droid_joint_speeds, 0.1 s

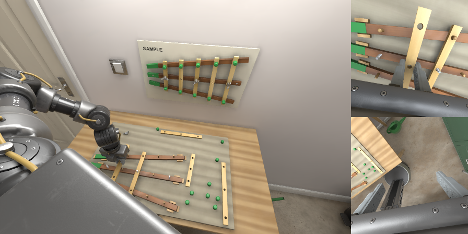R joints -29 140 46 109 -77 41 146, 453 -358 539, 0 0 -100, 0 -100 0, 110. L joints 67 76 -115 118 -49 -25 -32, 281 466 83, 0 0 -100, 40 -91 0, 19. Torso joints 925. Base. Head 33 47. Camera 117 43 781, 58 37 -73, 54 -84 0

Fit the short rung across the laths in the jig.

[0.01, -0.01, 0.00, 0.02, 0.00, 0.00, 0.01, 0.00, -0.11, -0.03, -0.03, 0.04, 0.12, -0.11, 0.00, 1.00, 0.000, 0.000, 0.000, 0.00, 0.00, 0.00]
